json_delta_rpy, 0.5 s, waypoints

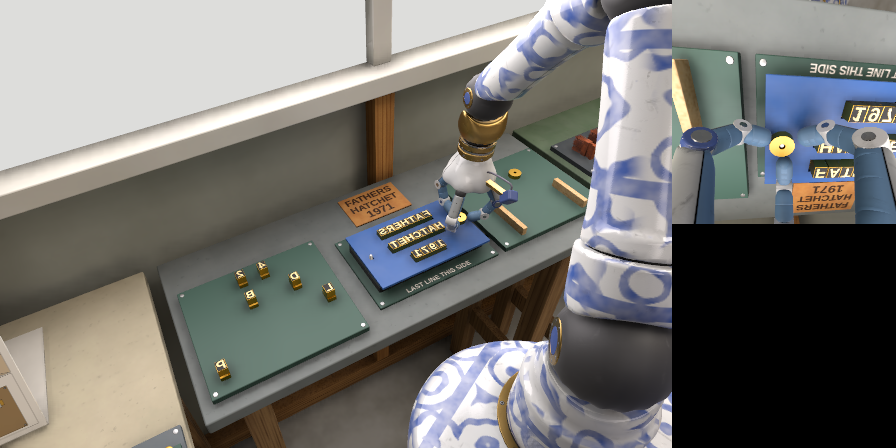R 354 -283 26, 3 8 -100, 77 64 8, 31, tips 0 -23 133, 20 12 133, -20 12 133. Base. Camera 89 346 665, 49 -53 -69, -78 -63 -6

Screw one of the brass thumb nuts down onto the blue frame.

{"arm": {"position": {"x": -0.4, "y": -0.2, "z": -2.5}, "rotation": {"roll": -0.8, "pitch": -1.4, "yaw": 17.8}, "grip": 0.21, "thumb": {"thumb_x": 0.0, "thumb_y": 1.5, "thumb_z": 0.0}, "index": {"index_x": -1.4, "index_y": -0.9, "index_z": 0.1}, "middle": {"middle_x": 0.5, "middle_y": -0.4, "middle_z": -0.5}}, "base": {"forward": -0.1, "left": 0.2, "turn_left": 0.0}}
